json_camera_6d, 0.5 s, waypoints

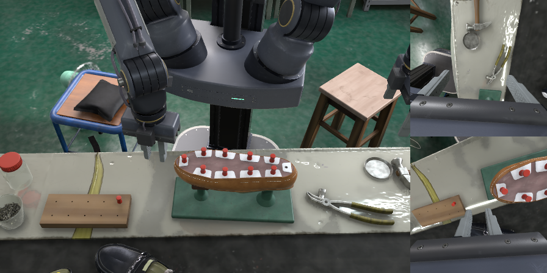R -111 39 893, 0 67 74, 97 17 -15, 25. L 432 -55 905, 0 67 74, -4 74 -67, 110. Base. Camera 886, 0 -67 -74
{"right": {"position": [-0.111, 0.039, 0.893], "rotation": [0.229, -0.719, 0.656, 0.974, 0.170, -0.152], "gripper": 0.025}, "left": {"position": [0.432, -0.055, 0.905], "rotation": [0.999, 0.032, -0.023, -0.040, 0.740, -0.672], "gripper": 0.110}, "base": [0.000, 0.000, 0.000]}

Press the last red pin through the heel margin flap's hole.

{"right": {"position": [-0.205, 0.099, 0.946], "rotation": [0.230, -0.718, 0.657, 0.973, 0.174, -0.151], "gripper": 0.025}, "left": {"position": [0.431, -0.055, 0.905], "rotation": [0.999, 0.031, -0.025, -0.040, 0.740, -0.672], "gripper": 0.110}, "base": [0.000, 0.000, 0.000]}
